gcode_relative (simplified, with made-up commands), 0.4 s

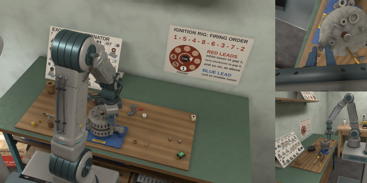R 375 -24 163, 0 0 -100, 88 47 0, 19. Base. Camera -416 -314 1087, 73 17 -67, 26 -96 4

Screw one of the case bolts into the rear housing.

G91 G1 X0.0 Y0.0 Z0.0 A0.0 B0.0 C0.0 S0.0
